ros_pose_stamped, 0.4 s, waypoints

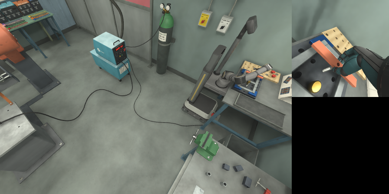R 298 188 270, 0 0 -100, -2 100 0, 20, tips 13 24 104, 17 56 105, 3 56 106. Base. Camera -41 -1404 1325, -36 43 -83, 78 63 -2
pose: {position: {x: 0.2982, y: 0.1884, z: 0.2697}, orientation: {x: 0.012, y: -1.000, z: -0.001, w: 0.000}}
gripper: {position: 0.0199}
thumb: {thumb_x: 0.0134, thumb_y: 0.0237, thumb_z: 0.1043}
index: {index_x: 0.0173, index_y: 0.0562, index_z: 0.1051}
middle: {middle_x: 0.0032, middle_y: 0.0561, middle_z: 0.1055}
base: {forward: 0.0000, left: 0.0000, turn_left: 0.000}

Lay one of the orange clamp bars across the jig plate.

pose: {position: {x: 0.2914, y: 0.1763, z: 0.2714}, orientation: {x: 0.010, y: -1.000, z: -0.001, w: 0.001}}
gripper: {position: 0.0055}
thumb: {thumb_x: 0.0139, thumb_y: 0.0406, thumb_z: 0.0988}
index: {index_x: 0.0169, index_y: 0.0456, index_z: 0.1021}
middle: {middle_x: 0.0036, middle_y: 0.0494, middle_z: 0.1033}
base: {forward: 0.0001, left: -0.0002, turn_left: 0.000}
